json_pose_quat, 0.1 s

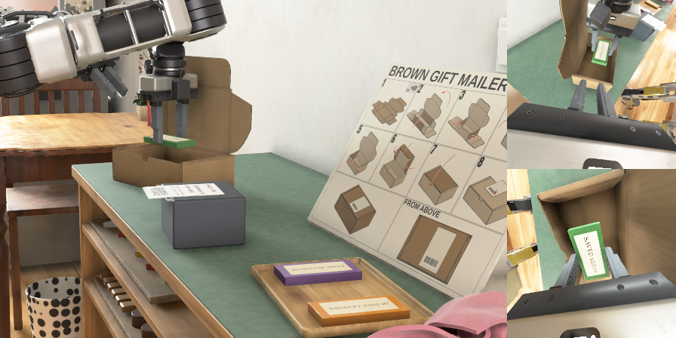R 469 -32 101, 0 0 -100, 100 5 0, 49. L 464 149 177, 15 -77 -62, -99 -14 -7, 20. Base. Camera -436 -1244 340, 67 71 -20, 73 -68 1
{"right": {"position": [0.469, -0.032, 0.101], "rotation": [0.001, -0.689, -0.725, 0.001], "gripper": 0.049}, "left": {"position": [0.464, 0.149, 0.177], "rotation": [0.260, 0.669, -0.602, 0.350], "gripper": 0.020}, "base": [0.000, 0.000, 0.000]}

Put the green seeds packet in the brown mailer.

{"right": {"position": [0.469, -0.032, 0.087], "gripper": 0.045}}
